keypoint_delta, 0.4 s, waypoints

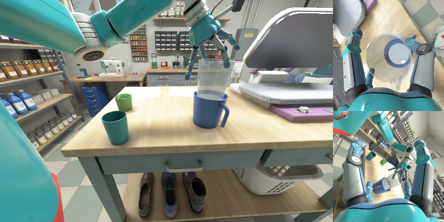R 253 -82 109, -93 7 36, 36 -10 93, 126, tips 0 -73 123, 72 0 123, 0 72 123, -72 0 123. L 156 26 382, 57 82 9, 16 0 -99, 101, tips 0 51 124, 73 0 123, 0 -63 125, -100 0 105. Camera 1157, 0 46 89, 100 0 0

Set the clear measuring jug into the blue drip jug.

R500500500 L500562500498499514503499485t500482498m500522502r499500499
